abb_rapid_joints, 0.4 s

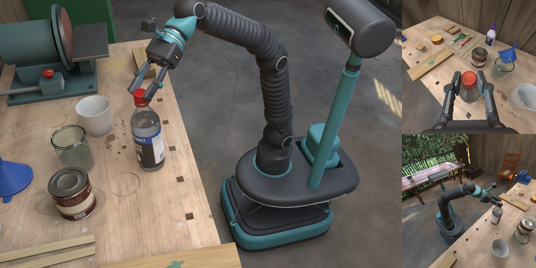R joints -20 9 50 20 66 -20, 596 270 1129, 64 56 -52, 66 -75 0, 33. Torso joints 153. Camera 609 935 1609, -16 -70 -69, -97 24 -1
MoveAbsJ [-19.8,9.0,49.7,19.9,66.1,-20.2], vmax, fine, tool0;
g_MoveTo 33.3;
Set_torso [153.3];

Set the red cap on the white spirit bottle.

MoveAbsJ [-31.5,8.2,51.5,-13.5,63.8,13.6], vmax, fine, tool0;
g_MoveTo 0.0;
